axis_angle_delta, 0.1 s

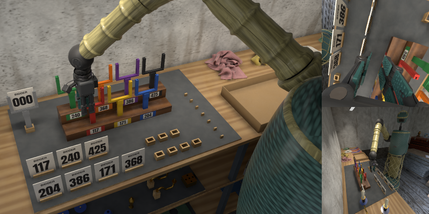R 848 -87 242, 0 -1 -100, 85 -52 0, 29. Base. Camera 152 632 1121, 35 -67 -66, -85 -52 8

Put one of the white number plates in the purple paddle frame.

position: -2.6 4.3 -2.0; rotation: 0.80 0.58 0.15 0.2
base: 0.0 0.0 0.0
